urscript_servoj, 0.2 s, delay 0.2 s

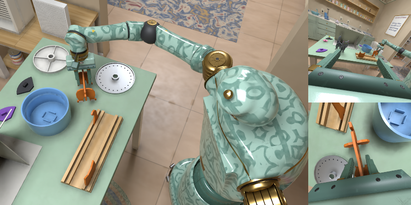R joints 90 55 -70 65 -120 112 -119, 594 -402 77, -1 30 -95, 100 4 0, 35. L joints -13 34 75 137 -79 86 -50, 334 367 287, 74 -67 -7, -66 -74 13, 110. Torso joints 206. Base. Camera 515 379 1112, -16 -52 -84, -98 17 9
servoj([1.5681, 0.9559, -1.2191, 1.1421, -2.0945, 1.9545, -2.0817]) # right
rq_move(173) # right
servoj([-0.2331, 0.5896, 1.3113, 2.3943, -1.3702, 1.4993, -0.8680]) # left
rq_move(0) # left
set_torso([0.206])
set_base([0.000, 0.000, 0.0000])

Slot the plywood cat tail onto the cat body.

servoj([1.6718, 0.9664, -1.2424, 1.1733, -2.1164, 2.0559, -2.0679]) # right
servoj([-0.2331, 0.5898, 1.3103, 2.3942, -1.3707, 1.4989, -0.8680]) # left
set_base([0.000, 0.000, 0.0001])
